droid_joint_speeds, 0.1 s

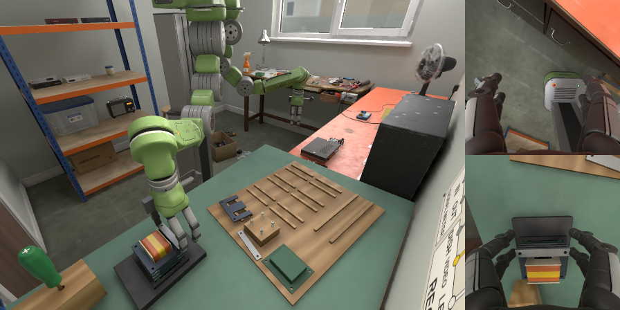R joints 85 24 33 56 118 150 65, 126 -720 938, 0 1 -100, 85 -53 0, 86, tips 18 -51 147, 18 51 147, -18 53 147, -18 -53 146. L joints 8 -20 57 70 51 -136 132, 449 251 846, 0 0 -100, 0 -100 0, 126, tips 18 74 147, 18 -74 147, -18 -74 147, -18 74 147. Torso joints 730. Base. Camera 349 -1036 1378, -19 82 -54, 98 21 -3

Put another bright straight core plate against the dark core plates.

[0.02, 0.10, -0.18, 0.00, 0.14, -0.17, 0.12, 0.32, 0.000, 0.000, 0.000, 0.000, 0.000, 0.000, 0.000, 0.000, 0.000, 0.000, 0.000, 0.000, 0.00, 0.00, 0.00, 0.00, 0.00, 0.00, 0.00, 0.00, 0.000, 0.000, 0.000, 0.000, 0.000, 0.000, 0.000, 0.000, 0.000, 0.000, 0.000, 0.000, 0.000, 0.000, 0.000, 0.00]
